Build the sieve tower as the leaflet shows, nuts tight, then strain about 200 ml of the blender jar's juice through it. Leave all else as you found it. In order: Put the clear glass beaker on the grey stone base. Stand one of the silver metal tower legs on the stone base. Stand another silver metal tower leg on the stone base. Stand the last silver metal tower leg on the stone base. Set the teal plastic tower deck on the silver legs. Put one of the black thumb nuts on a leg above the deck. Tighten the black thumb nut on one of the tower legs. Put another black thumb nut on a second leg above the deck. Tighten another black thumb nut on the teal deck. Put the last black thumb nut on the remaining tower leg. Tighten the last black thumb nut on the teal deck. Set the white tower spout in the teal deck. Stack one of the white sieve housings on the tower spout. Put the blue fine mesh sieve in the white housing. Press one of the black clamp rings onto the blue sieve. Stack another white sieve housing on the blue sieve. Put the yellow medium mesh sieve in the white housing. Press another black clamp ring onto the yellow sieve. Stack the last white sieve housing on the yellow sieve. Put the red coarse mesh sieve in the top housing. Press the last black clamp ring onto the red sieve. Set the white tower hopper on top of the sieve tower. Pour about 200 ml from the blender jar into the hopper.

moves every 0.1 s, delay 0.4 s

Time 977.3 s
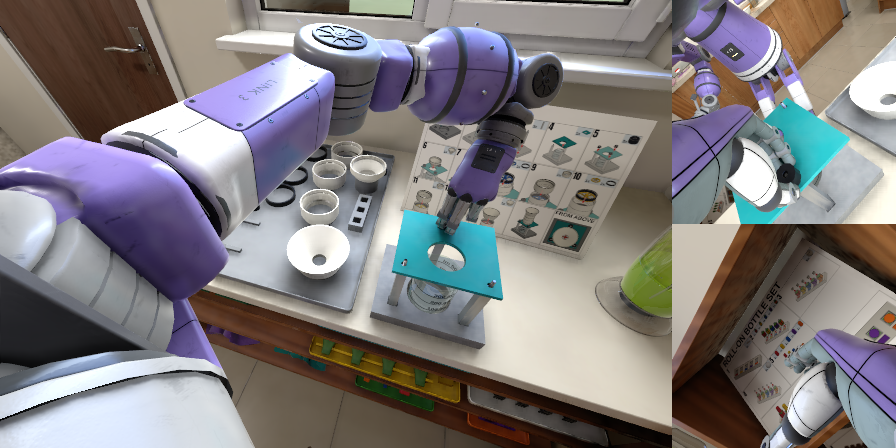C546 R583602196561500579579500439096t515488623i521606624m504606625r487607622e490567130 L551584332500600499555501584019t515470625i524436625m507436625r490458556e500528332 E550546

L499500501499447500500t500501500i500498500m500498500e454498516
L499500501499444500500t501502500i500497500m500497500
L499500500500444500500t501503500i500496500m500496500
L499500500500445500500i500498500m500498500r500500501e448494508
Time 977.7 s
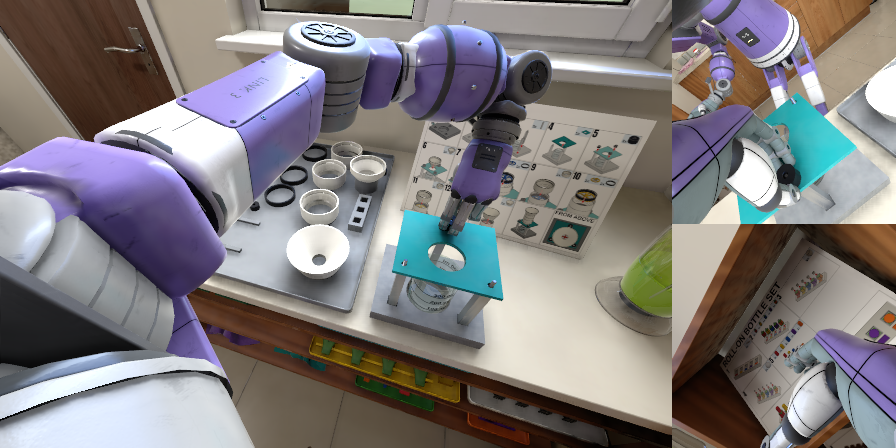C546 R583602196561500579579500439096t515488623i521606624m504606625r487607622e489567130 L551584333500600501534499594022t515472625i524435625m507435626r490458556e497528334 E550546

L500500500500445500500r500501502
L500500500500446499500r500501505e458487500
Re500499501 L500500500500452499500r500501504e468482497
L500500500499459499500r500501504
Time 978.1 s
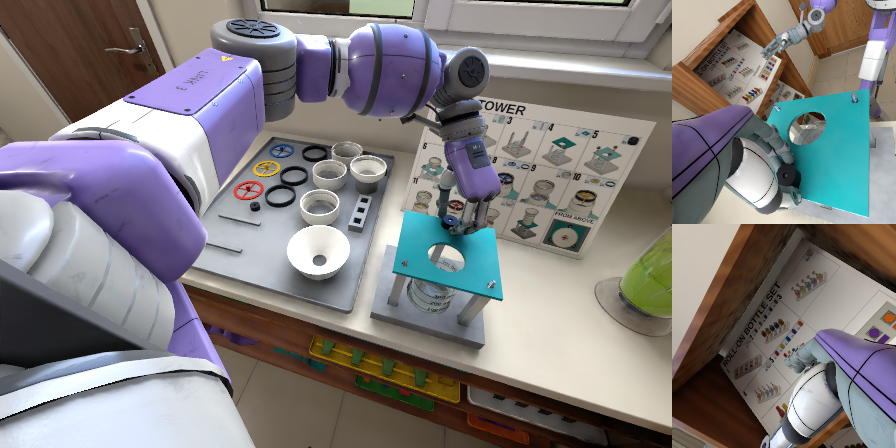C546 R583602196561500579579500439096t515488623i521606624m504606625r487607622e490567130 L551585333499600501455499589028t515474625i524431625m507431625r490458556e476527340 E550546

L499501499499463499500r500501504
L499500499500464500500r500501504
L500500499500466500500e498495499
L501500500500465500500
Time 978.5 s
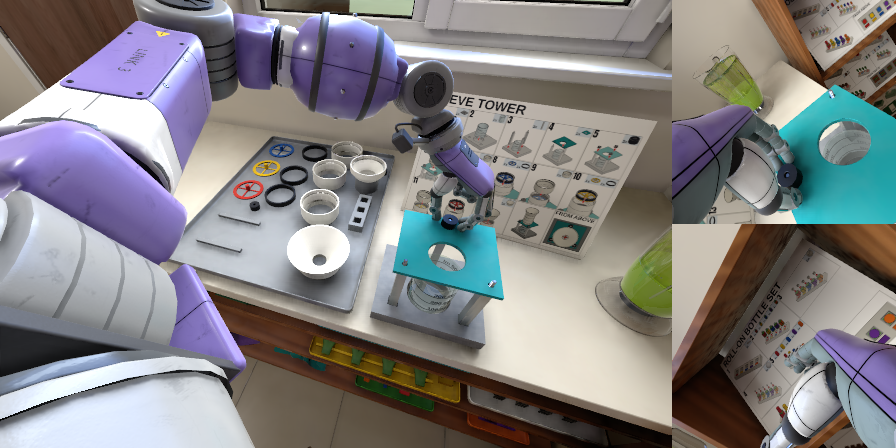C546 R583602196561500579579500439096t515488623i521606624m504606625r487607622e490567130 L551584333499600501406499535029t515475625i524431625m507431626r490459561e459521340 E550546

L500500501500461500500
L501500500500457500500
L501500500500453499500i499500500e530494500
L501500500501447500500r500500501
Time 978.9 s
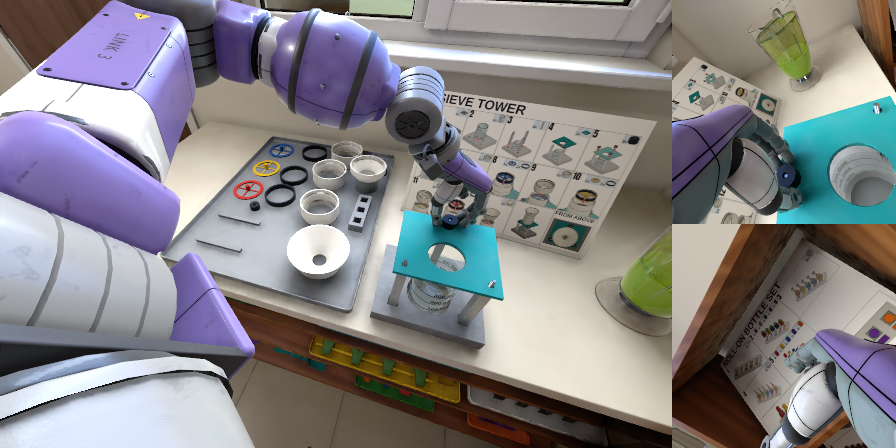C546 R583602196561500579579500439096t515488623i521606624m504606625r487607622e489567130 L551584332499600500401499484029t515475625i524431625m507431626r490460565e455517339 E550546

L501500501501445500500e549492496
L501500501500444500500
L500499500500444501500e553499489
L500500499500445501500
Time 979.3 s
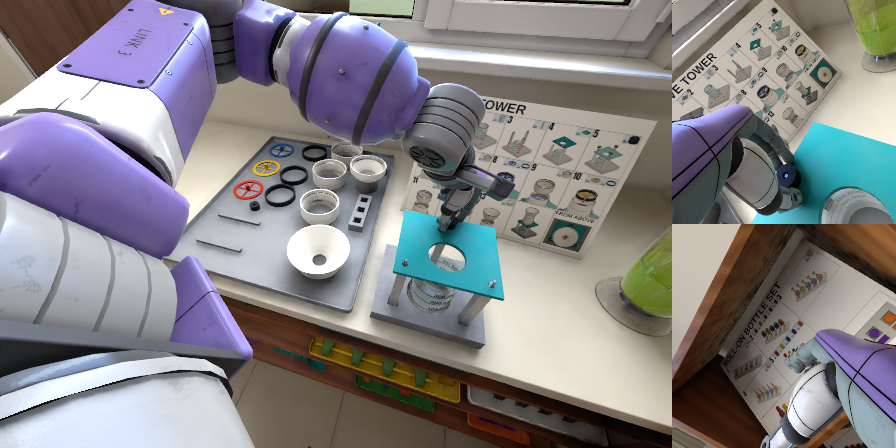C546 R583602196561500579579500439096t515488623i521606624m504606625r487607622e489567130 L551584332500600499431500427029t515475625i524431625m507431626r490460565e463516339 E550546

L500500499500455501500e538503488
L500501499500476501500
L500500500500494501500
hold
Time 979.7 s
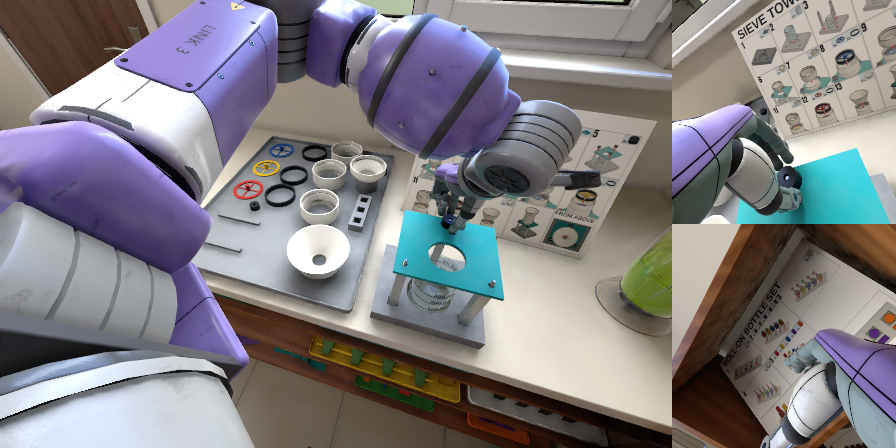C546 R583602196561500579579500439096t515488623i521606624m504606625r487607622e489567130 L551584333501600500506500400029t515475625i523431625m507431626r490460566e484514336 E550546

hold
Lt500493500i500505500m500506500
hold
L500500500500501500500t500493500i500505500m499506500
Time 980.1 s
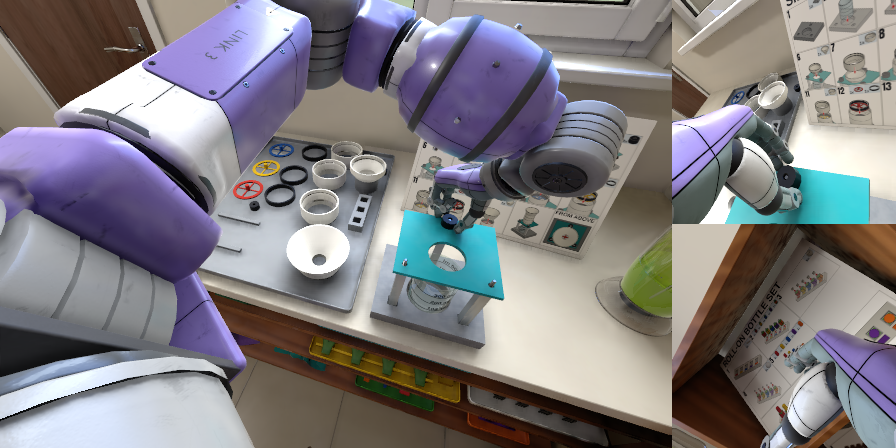C546 R583602196561500579579500439096t515488623i521606624m504606625r487607622e489567130 L551584333500600500537500407029t515475625i523431625m507431626r490460566e493515333 E550546

Lt500499499i500505500m499501499
L500500500500501500500t500496499i500501500m500502499
L500500500500504500500t500491497i500502499m500504498r500500499
L500500500500521500500t500486496i500504498m500506498r500500497
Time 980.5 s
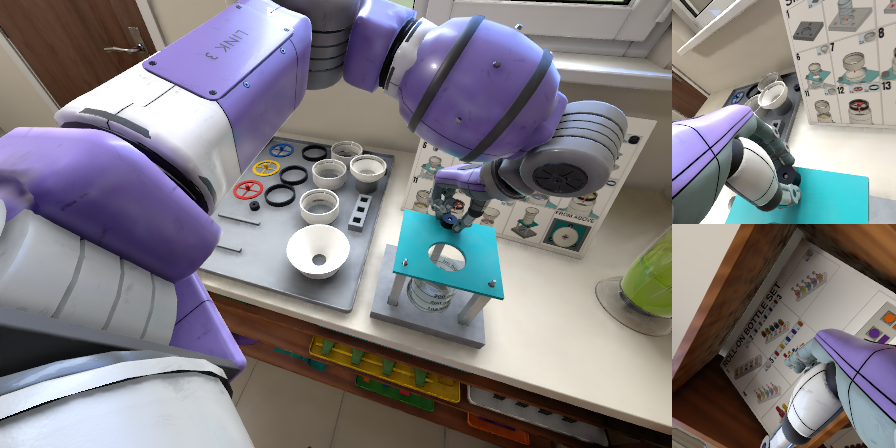C546 R583602196561500579579500439096t515488623i521606624m504606625r487607622e489567130 L551584333500600500537500407022t515472625i523435626m507435626r490460566e493515333 E550546

L500500501500538500500t501485496i499506498m500507498
L499500501500547499500r500500497e461496510
L499500500499549499500r500500497
L500500500499549500500t499486496
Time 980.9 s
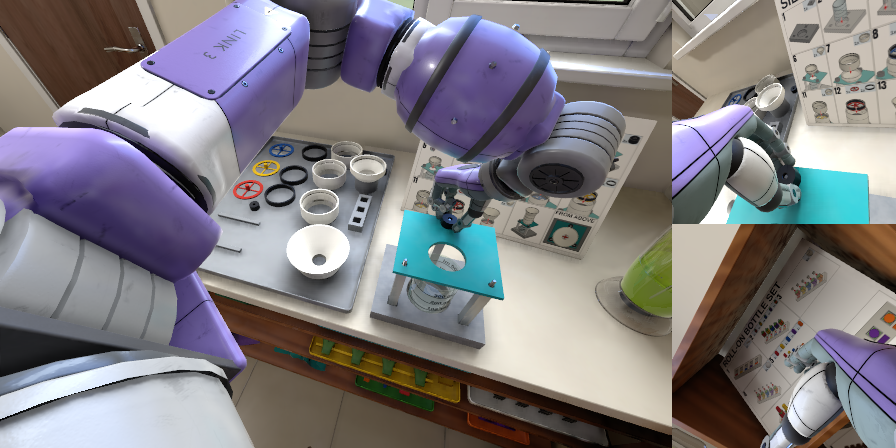C546 R583602196561500579579500439096t515488623i521606624m504606625r487607622e489567130 L551584332500600500530500405020t516471625i524436626m506435626r490460566e493515334 E550546

L500500500500550500500r500500497e452505506
L499500500500549499500
L500500500499549499500r500499497
L500500501499545499500e472503499
